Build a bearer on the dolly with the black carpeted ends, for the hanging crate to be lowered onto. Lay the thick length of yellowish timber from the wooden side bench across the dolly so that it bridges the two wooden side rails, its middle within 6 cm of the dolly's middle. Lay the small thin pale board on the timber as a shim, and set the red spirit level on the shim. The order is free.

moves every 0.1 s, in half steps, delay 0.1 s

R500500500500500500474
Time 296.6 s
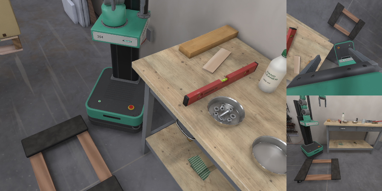C548 R487623478500600500402500521110e463569567

R511504502
R527508502
R555516506500502500500
R582526508
R601534511500504500500
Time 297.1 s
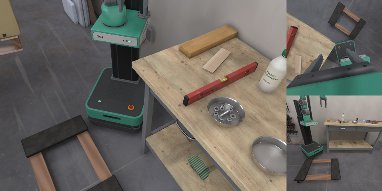C548 R495625479500600500402500522086e463569566

R608538510500506500500
R612540508502508499500
R612542505502510499500
R612546502502510499500
R611550501500512497500
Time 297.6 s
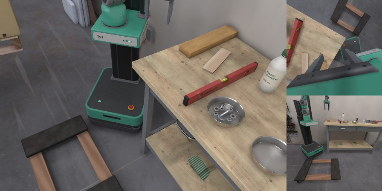C548 R522635481499600501404499528084e469570559

R610556499500514497500
R608558496500516497500
R605562493499516498500
R602562493499516498500
R604564494499518498500
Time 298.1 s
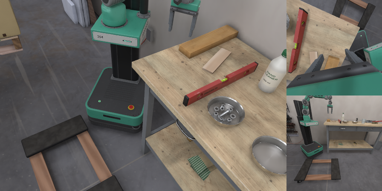C548 R549649481499600501408499540084e483576547

R604564494499518498500
R605568496498518497500
R600570497498518497500
R594572499499516498500
R593576500499514498500
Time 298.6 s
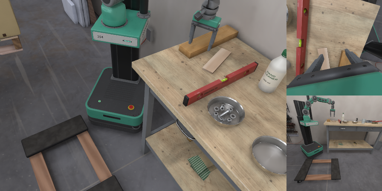C548 R574666480500600501415499553084e500588538

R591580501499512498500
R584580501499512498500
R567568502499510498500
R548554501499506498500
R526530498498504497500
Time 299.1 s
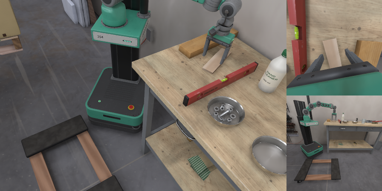C548 R594684481499600501421499561084e517606533

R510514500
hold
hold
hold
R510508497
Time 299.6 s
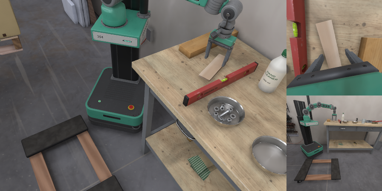C548 R596687481500600500422500562084e519610532

R521516494
R518528494
R508528497500500500460
R500520500500500500460
R500510500500500500460
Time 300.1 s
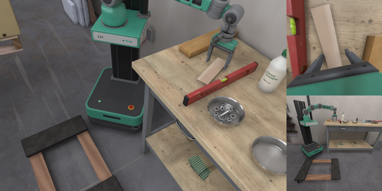C548 R599692480500600500422500562084e521615531

hold
R500500500500500500460
R500500500500500500460
R500500500500500500460
R500500500500500500490
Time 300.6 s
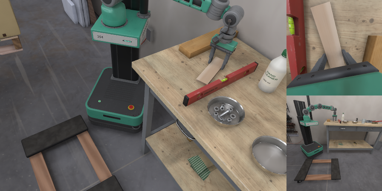C548 R599693480500600500421500562060e522616531

R500500500500500500490
R500500500500500500490
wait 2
R498482501
R499462508
R499434526499504498500
R500422550500508500500
R502424576500512500500
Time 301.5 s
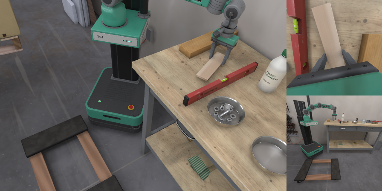C548 R599684483501600500423501563060e521612532

R502442599501514502500
R504458610501518502500
R507464615501518502500
R512476614500518500500
R513492616500518500500e490462550
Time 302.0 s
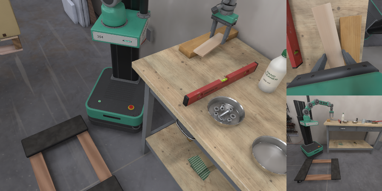C548 R600672508500600500432500573060e516597545

R508518610500518500500
R507538595501516502500
R502548566501510502500
R502538536
R500522513502502499500
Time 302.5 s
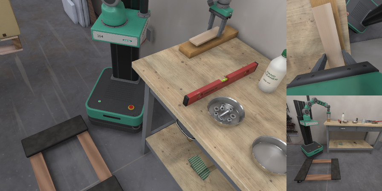C548 R602678531499600500442500581060e514591556

R500508503
hold
hold
R500508500
R500516500
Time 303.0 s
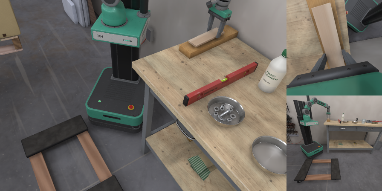C548 R602680532500600500442500582060e514592556

R500518500
R500510500500500500540
R500504500499500498540
R500502500499500498540
R500500500500500500540
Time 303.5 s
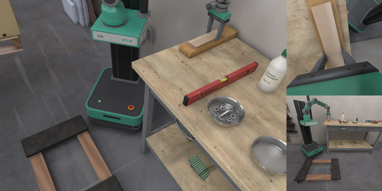C548 R602683532500600500442500582060e515592556

R500500500500500500540
R502500499500500500539
hold
hold
hold
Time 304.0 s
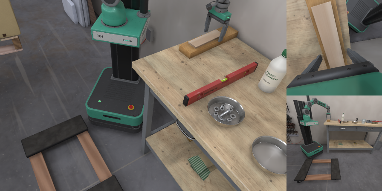C548 R602683532500600500442500582103e515593556

hold
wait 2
R500498500497500502500
R504500502495500506500
R506504505494500509500
R508514507493500510500
